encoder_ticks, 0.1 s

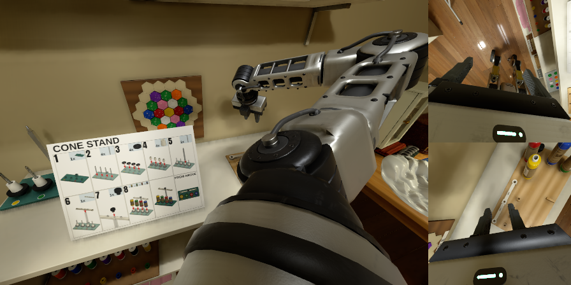R joints 58 123 -73 109 -112 76 96, 177 -678 241, -9 -55 -83, -99 17 0, 37. L joints 134 42 -114 121 121 -81 70, 340 146 310, 0 0 -100, 0 -100 0, 110. Torso joints 466. Base. Head -66 35. Camera 76 -80 535, 33 -74 -58, -91 -41 0
2707,3452,1223,3294,773,2909,3138,37,3568,2527,747,3425,3420,1128,2839,110,466,0,0,2048,1299,2452

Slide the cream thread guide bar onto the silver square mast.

2706,3442,1217,3276,784,2910,3142,37,3568,2526,747,3425,3420,1128,2839,110,466,0,0,2048,1301,2451
